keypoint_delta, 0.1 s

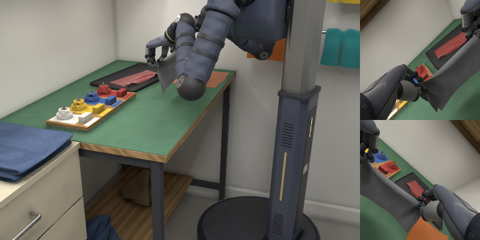R -11 430 1826, -16 99 6, -95 -17 26, 0, tips 16 52 119, 22 61 126, 3 54 124, -12 51 122, -27 53 110. L -93 431 1631, -15 99 6, 86 16 -49, 0, tips 19 -47 121, 23 -59 126, 4 -43 123, -13 -47 121, -27 -49 110. Base. Camera 596, 0 38 93, 100 0 0

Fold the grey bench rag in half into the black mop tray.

R500500500t504525483i497473488m501491495r500500500l500500500 L500500500t502468479i497526488m501508495r500499500l500500500 B500500500
